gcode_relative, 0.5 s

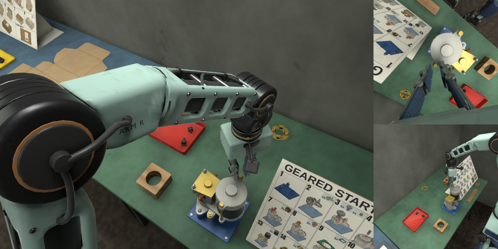R 477 -29 1080, -1 0 -100, -78 63 1, 20. Base. Camera 163 -159 1719, 45 42 -79, 58 -81 -10

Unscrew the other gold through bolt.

G91 G1 X0.3 Y0.6 Z-9.5 A0.2 B0.3 C-0.5 S20.4
